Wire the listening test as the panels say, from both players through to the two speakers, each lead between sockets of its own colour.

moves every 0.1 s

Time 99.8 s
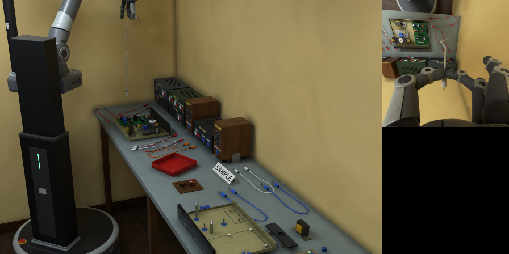C520 R411606999498600505463494593000t500487658i530595676m500508661r470594676e354548926

hold
hold
hold
hold
hold
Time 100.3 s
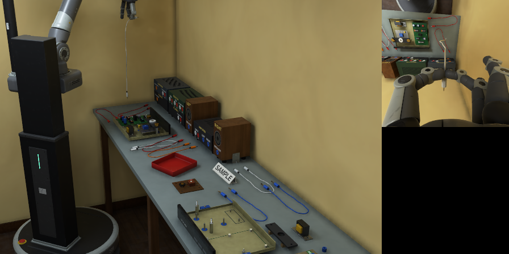C520 R411606999498600505463494593000t500487658i530595676m500508661r470594676e354548926

hold
hold
hold
hold
hold
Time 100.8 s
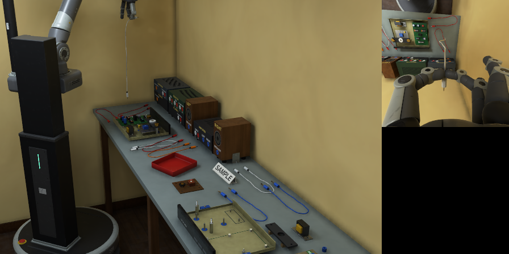C520 R411606999498600505463494593000t500487658i530595676m500508661r470594676e354548926

hold
hold
hold
hold
hold
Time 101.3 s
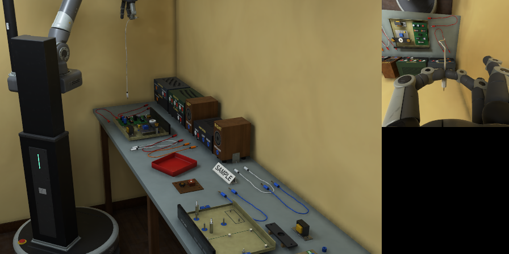C520 R411606999498600505463494593000t500487658i530595676m500508661r470594676e354548926

hold
hold
hold
hold
hold
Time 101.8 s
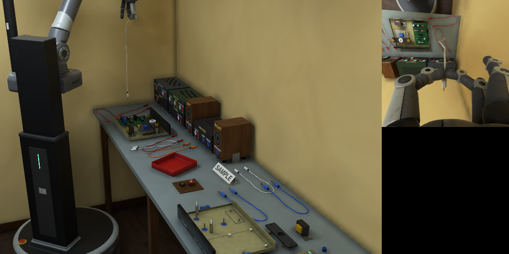C520 R411606999498600505463494593000t500487658i530595676m500508661r470594676e354548926

hold
hold
hold
hold
hold
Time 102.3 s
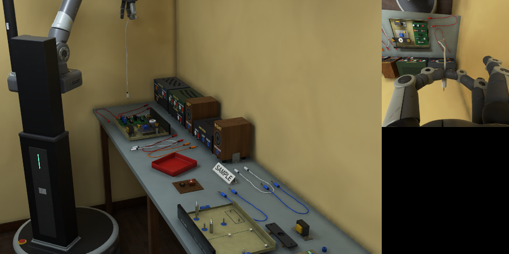C520 R411606999498600505463494593000t500487658i530595676m500508661r470594676e354548926

hold
hold
hold
hold
R498500500
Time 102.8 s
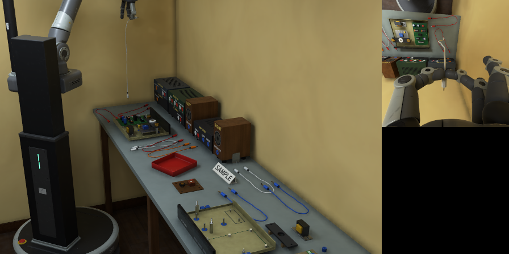C520 R411606999498600505463494593000t500487658i530595676m500508661r470594676e354548926

R496499500
R493499500
R491499499
R489499499
R488499499
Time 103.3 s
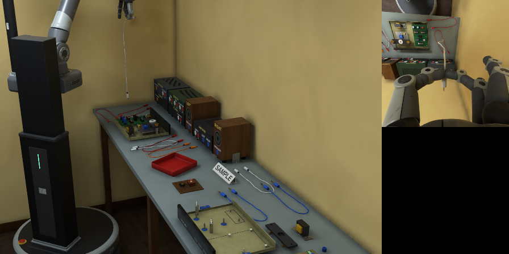C520 R407605999498600505463494593000t500487658i530595676m500508661r470594676e352547924

R487500500t500507496m500489494
R487500500t500505497i500499501m500492496r500500501
R487500500t500504498i500501500m500494497r500501500
R487500500m500494496r500502500
R487499500i500502499r500502499
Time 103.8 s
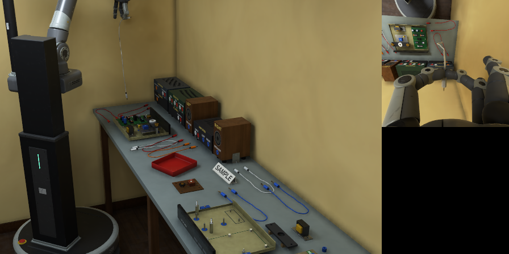C520 R400605999498600505463494593000t500487659i530595676m500508661r470596676e348544921

R487499500
R488500499
R489501499
R490504500
R492510500
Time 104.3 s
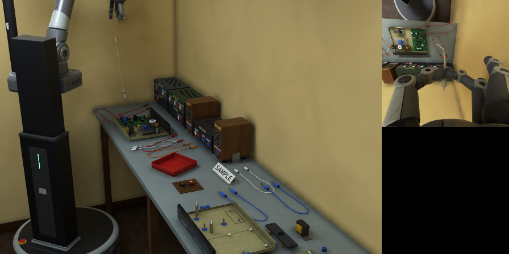C520 R394607999498600505463494593000t500487659i530597675m500508661r470597675e345542919

R497525498
R503539495
R510551490t500504497m500493496
R517557484501500500500t500505497i500499500m500492495r500499500
R523558477502501500500t500506496m500491494
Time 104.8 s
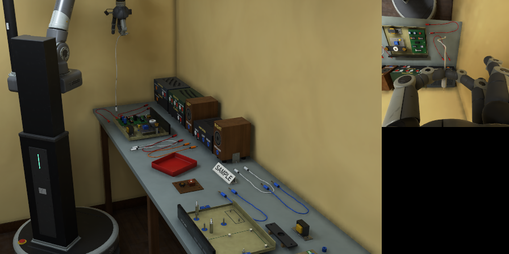C520 R398632999497600505463494593000t500487658i530596676m500508661r470596675e346542918

R527555472504500501500m500489494r500499501
R531551469507500501500t500507496i500499501m500488493
R534548466509500502500t500508495m500487492r500499501
R537546464510499502500e520503493
R538544463511499502500e525506493
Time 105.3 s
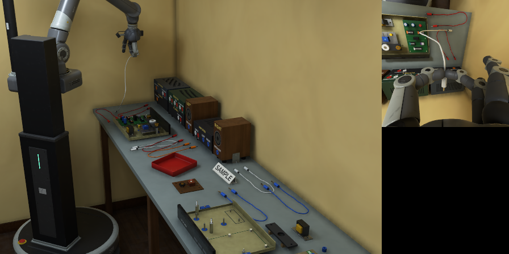C520 R416660985494598520463479591000t500487658i530595676m500508661r470595676e355543915

R539543463512500503500r500499500
R540542462512500503500
R541542462513500503500
R539543463513500503500
R539545464512500503500
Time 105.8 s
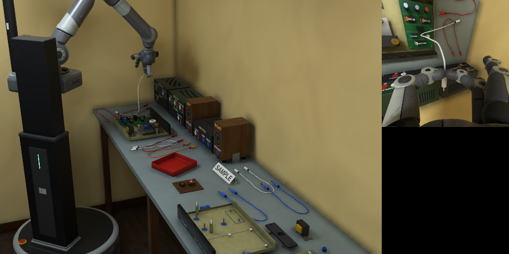C520 R438683965487590541465457583000t500487658i530595676m500508661r470594676e378552908

R538546466512500503500
R537548468511500502500
R536550470509500502500
R533553474507501502500e545551480
R530557478505501501500e539554484
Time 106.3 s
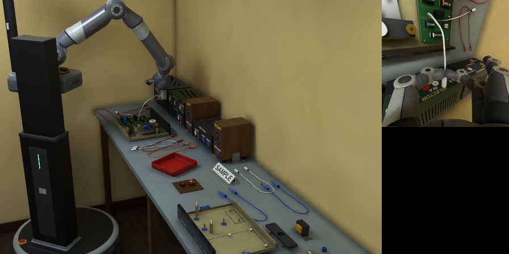C520 R457711949482582555468442575000t500487658i530595676m500508661r470594676e406576896

R526560482503500500500e533555488
R522560486e527555492
R516554491e519548496
R510545496e512538499
R506533499
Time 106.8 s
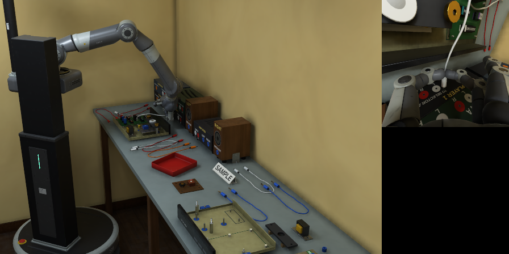C520 R466740944482580557468441574000t500487658i530595676m500508661r470594676e419604892

R504523501
R503515501t500507496i500499500m500489494
R501510501t500505497m500492496r500499500
R500505500t500504497i500501499m500494496r500501500
Ri500502499r500502499
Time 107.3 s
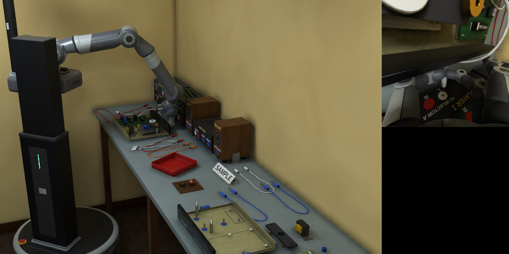C520 R467747944482581556468441574000t500487658i530594676m500508661r470595676e421611892

Ri500503499r500503499
Rt500504498
hold
hold
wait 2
R500499501
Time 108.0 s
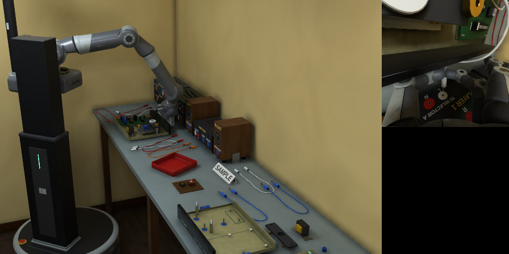C520 R467746944483581556468441574000t500487658i530597675m500508661r470597675e421611892

hold
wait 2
R501500500i500502499m500494497r500502499
R503500501t500503498i500505497m500495497r500505497
R505500502i500507496m500496498r500507496
R506500502i500508495r500508495
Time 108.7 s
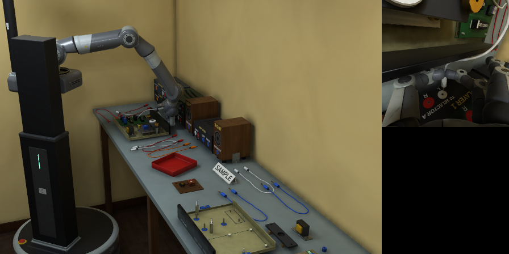C520 R468746944482581556467441574000t500487658i530601673m500508661r470601673e421612893

R506500501i500507496r500507496
R505500501i500506497r500506497
R505500502i500504498r500504498
R504501502
R503502502
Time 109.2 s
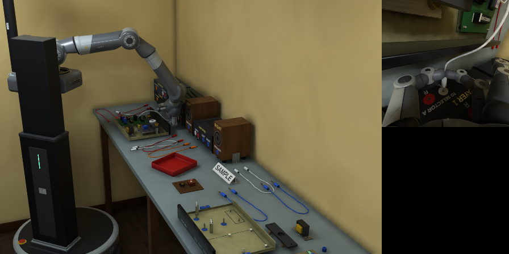C520 R471747945482581556468441574000t500487658i530609669m500508661r470609669e422614894

R503501503501499499500
R503499502
R503497500501501498500
R502495498
R502494497501501498500
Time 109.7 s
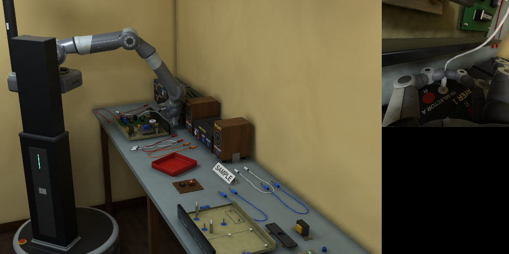C520 R472746945484580557466441573000t500487659i530610669m500508661r470609668e422614893

R503494498501501497500
R502494498501501497500m500495497
R503495499501501497500i500498501r500498501
R504497500501502497500i500497502r500497502
R505499501501502498500i500497502r500497502
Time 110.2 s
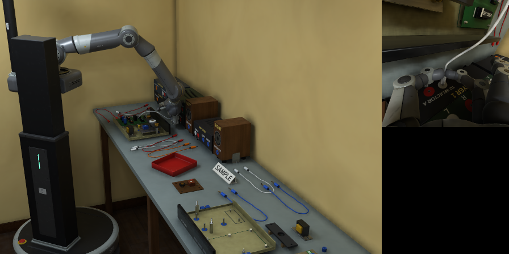C520 R473744945490580559465441573000t500486659i530608669m500508661r470608669e421611890

R505499501
R506499502501500499500
R507498503
R508498503
R508498503
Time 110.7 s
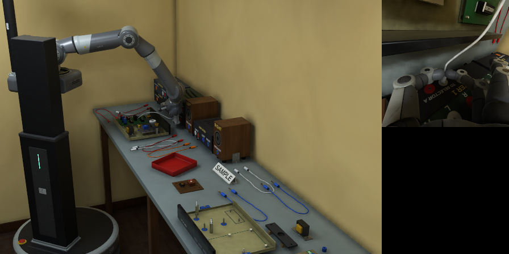C520 R475744945490579560465441573000t500486659i530606671m500509661r470606671e422612889

R509498504
R512497504
R514496505
R516496505
R518496506
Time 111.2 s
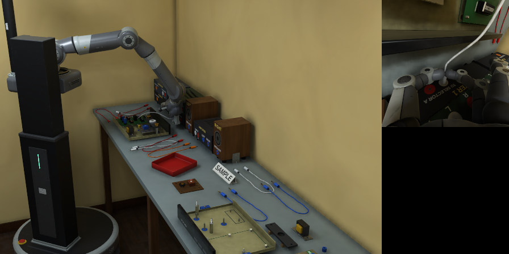C520 R475744945490579560466441573000t500486659i530606671m500509661r470606671e422613890

R502502501500500500500 B500500500
hold
hold
hold
R502500501
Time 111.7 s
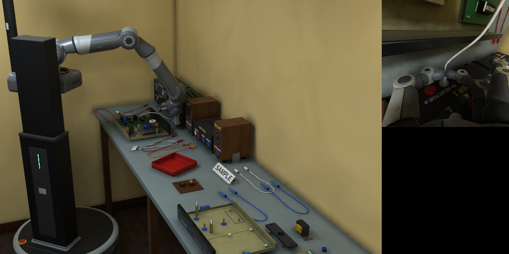C520 R475745945490580560466441573000t500487658i530606671m500509661r470606671e422613890

hold
R501500501
R499500500t500501499i500505497m500498498r500505497
R497500499t500496499i500513491m500504499r500513491
Rt500494500i500516489m500508500r500516489
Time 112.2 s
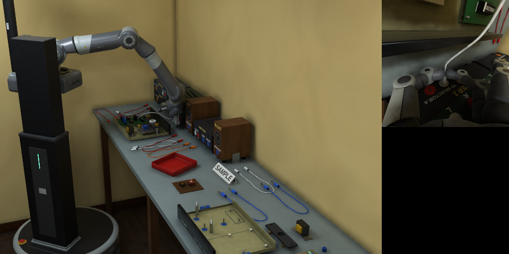C520 R475745945490579560466441573000t500486658i530611668m500510660r470611668e422612889

R497499499t500494500i500513489m500509500r500514489
R498496498m500506500
R496492498499499500500i500504497m500502500
R490485502496497499500i500503497r500501499
R483479511492494498500i500505496
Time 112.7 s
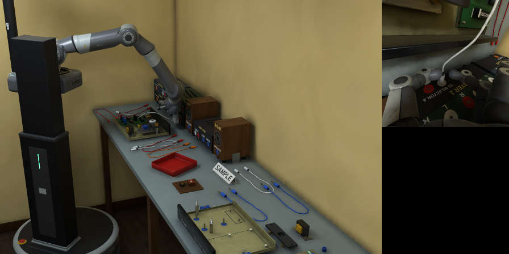C520 R472741944489581558464443574014t500481658i530623659m500518660r470625657e420607890

R475478527488490497500i500502498
R469482542485487497500
R467489552484486496500
R468494556485485495500e467487570
R469498557486485494500
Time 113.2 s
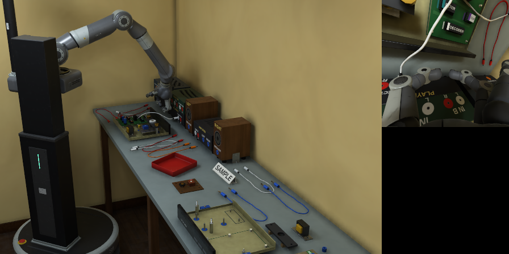C520 R456733966485593533443465574014t500480658i530624657m500517660r470625657e408593919

R470501558487486494500
R471504558488487494500
R473507557490488494500
R475510558492489495500
R477512556493490496500
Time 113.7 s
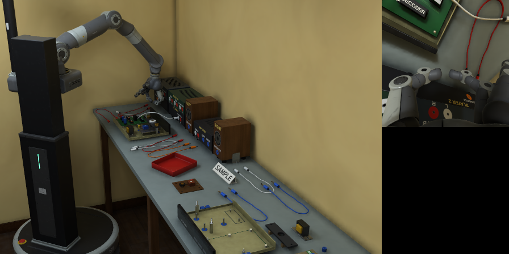C520 R441736997491599510424486563014t500480658i530624657m500517660r470625657e389600948

R481514550495492496500
R485514541497494497500
R490513530
R495510520
R498507511
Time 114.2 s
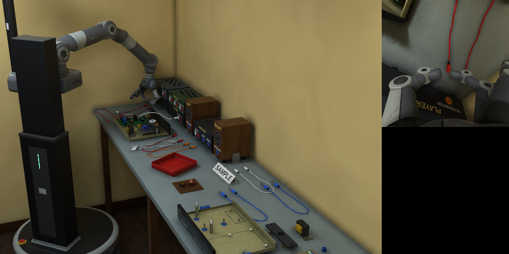C520 R434743999494600503418493557014t500480658i530624657m500517660r470625657e381616959

R499503506
R500502502
Re497501502
hold
hold
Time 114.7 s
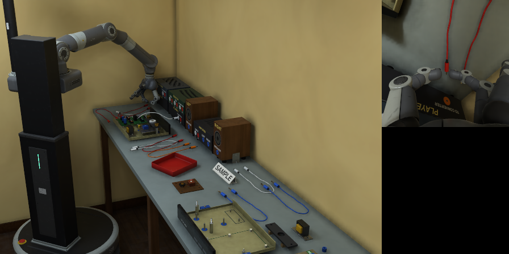C520 R434744999494600504418493556014t500480658i530624657m500517660r470625657e380618960

R498501499500499500500
R496504498
R494509498500498499500
R493515497
R494518498500498500500
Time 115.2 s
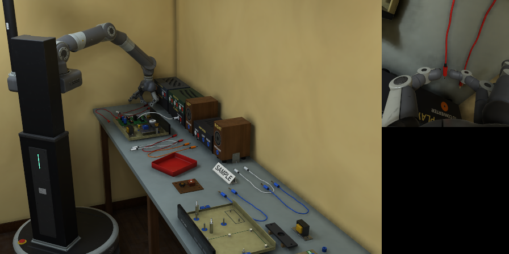C520 R431748999495600504416494554014t500480658i530624657m500517660r470625657e379618961

R496518498t500504500m500496500
R498514499t500505500m500495500
R499508500t500505500m500495500
Rt500504500m500495500
Rt500504500m500495500
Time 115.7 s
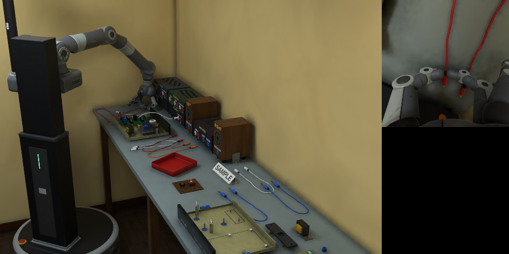C520 R430755999494600503416493553004t500485658i530624657m500512660r470625657e380623961

Rt500504500m500495500
Rt500504500m500496500
Rt500500499m500498499
R500498500t500502497i500496503m500494496r500496503
R500494500t500504496i500493506m500491494r500493506
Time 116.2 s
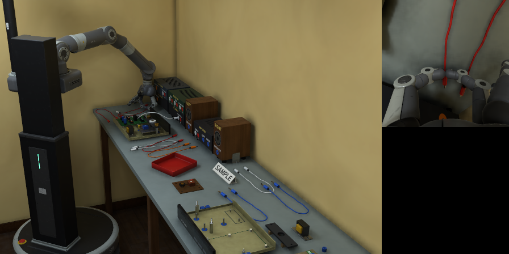C520 R430754999494600503416493553000t500487658i530624658m500509661r470624658e380622961

R500489500t500506496i500492506m500490493r500493506
R500485500i500492506m500489494r500492506
R500483500i500492506r500492506
R499487500t500507497i500492505r500492506
R500491500t500507496i500492505m500489493r500492505
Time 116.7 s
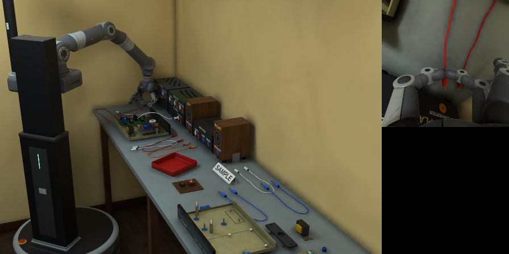C520 R430747999494600504416493553000t500487658i530612667m500509660r470612667e379616961

R500496499i500492505r500492505
R500498500i500492505r500492505
Ri500492505r500492505
Ri500491504
R500499500
